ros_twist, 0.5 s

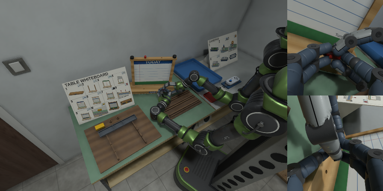R 579 -54 90, 79 54 -28, 37 -6 93, 9, tips 0 -14 145, 12 11 147, -12 12 147. L 583 -41 89, 58 -81 -10, -76 -58 29, 13, tips 0 17 145, 12 -13 146, -12 -13 146. Base. Camera 233 686 874, 41 -55 -73, -80 -61 1

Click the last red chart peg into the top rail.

right_twist: {linear: {x: 0.000, y: 0.000, z: 0.000}, angular: {x: 0.00, y: 0.00, z: 0.00}}
right_gripper: {position: 0.000}
right_thumb: {thumb_x: 0.000, thumb_y: 0.010, thumb_z: -0.005}
right_index: {index_x: 0.000, index_y: -0.006, index_z: -0.003}
right_middle: {middle_x: 0.000, middle_y: -0.007, middle_z: -0.003}
left_twist: {linear: {x: 0.000, y: 0.000, z: 0.000}, angular: {x: 0.00, y: 0.00, z: 0.00}}
left_gripper: {position: 0.000}
left_thumb: {thumb_x: 0.000, thumb_y: 0.000, thumb_z: 0.000}
left_index: {index_x: 0.000, index_y: 0.000, index_z: 0.000}
left_middle: {middle_x: 0.000, middle_y: 0.000, middle_z: 0.000}
cmd_vel: {linear: {x: 0.000, y: 0.000}, angular: {z: 0.000}}
